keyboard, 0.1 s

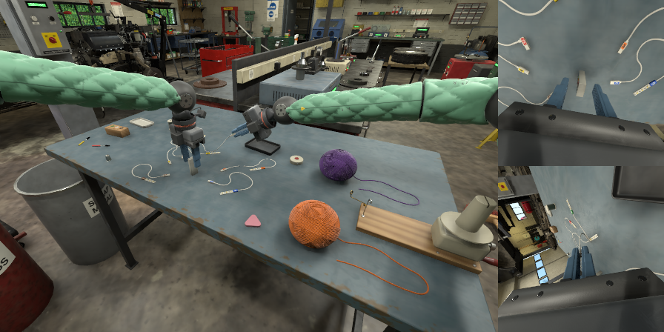R -47 348 747, -79 52 33, 47 86 -20, 5. L -190 389 619, 1 100 0, 77 -1 -63, 46. Camera 445, 0 55 83, 100 0 0

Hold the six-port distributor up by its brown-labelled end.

R> x5
